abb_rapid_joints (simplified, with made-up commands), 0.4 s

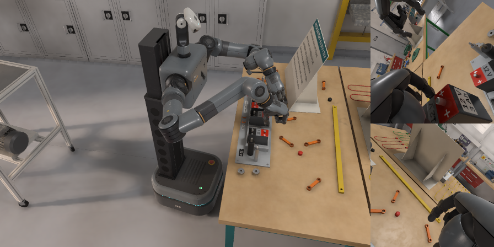R joints 58 88 -32 119 90 -73 29, 562 -251 302, 0 1 -100, 94 34 0, 38, tips 17 9 123, 27 84 125, 6 44 74, -13 41 66. L joints 61 42 -44 124 52 -83 16, 538 -16 232, 31 14 -94, -51 86 -4, 26, tips 15 -17 123, 26 -73 125, 6 -45 63, -13 -42 57. Torso joints 580. Base. Camera 624 -1269 1229, -31 66 -68, 93 37 -7
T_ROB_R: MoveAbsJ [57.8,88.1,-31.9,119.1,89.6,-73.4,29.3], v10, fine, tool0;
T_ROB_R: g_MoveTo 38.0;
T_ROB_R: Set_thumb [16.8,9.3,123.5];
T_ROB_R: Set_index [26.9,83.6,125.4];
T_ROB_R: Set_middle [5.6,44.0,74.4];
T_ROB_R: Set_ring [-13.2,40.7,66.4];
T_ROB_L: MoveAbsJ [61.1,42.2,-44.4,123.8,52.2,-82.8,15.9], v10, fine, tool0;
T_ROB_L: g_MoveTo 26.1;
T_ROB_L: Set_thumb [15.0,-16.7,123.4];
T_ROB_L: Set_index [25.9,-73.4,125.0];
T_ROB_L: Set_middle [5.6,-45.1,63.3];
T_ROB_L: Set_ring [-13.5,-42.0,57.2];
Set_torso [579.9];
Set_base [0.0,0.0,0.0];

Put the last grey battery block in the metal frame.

T_ROB_R: MoveAbsJ [57.7,88.2,-31.9,119.4,89.6,-73.3,29.4], v10, fine, tool0;
T_ROB_R: g_MoveTo 37.9;
T_ROB_R: Set_thumb [16.7,8.7,123.6];
T_ROB_R: Set_index [27.2,83.7,124.9];
T_ROB_R: Set_middle [5.6,44.0,73.9];
T_ROB_R: Set_ring [-13.3,40.3,66.0];
T_ROB_L: MoveAbsJ [55.0,40.6,-49.9,130.7,49.2,-76.9,11.1], v300, fine, tool0;
T_ROB_L: g_MoveTo 10.9;
T_ROB_L: Set_thumb [20.5,-49.8,114.4];
T_ROB_L: Set_index [23.0,-41.7,113.7];
T_ROB_L: Set_middle [5.6,-45.2,63.2];
T_ROB_L: Set_ring [-13.3,-41.6,57.5];
